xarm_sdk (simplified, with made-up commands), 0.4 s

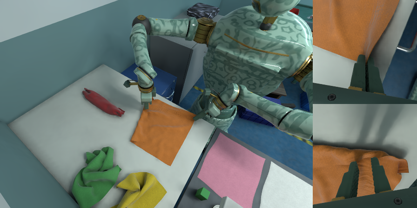R 524 -284 826, 0 0 -100, -75 -66 0, 22. L 420 -47 807, 45 -41 -79, -89 -23 -39, 2. Base. Camera 854 4 1405, -50 -34 -79, -61 79 4
right.set_servo_cartesian([524.3, -283.7, 826.3, 179.9, 0.2, -48.4])
right.set_gripper_position(170)
left.set_servo_cartesian([419.7, -47.2, 806.7, -154.0, -28.2, -88.4])
left.set_gripper_position(15)
base.move(0.0, 0.0, 0.0)

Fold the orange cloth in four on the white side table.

right.set_servo_cartesian([499.6, -283.6, 829.9, 179.6, 0.5, -49.8])
right.set_gripper_position(309)
left.set_gripper_position(23)
base.move(-0.1, 0.0, 0.0)
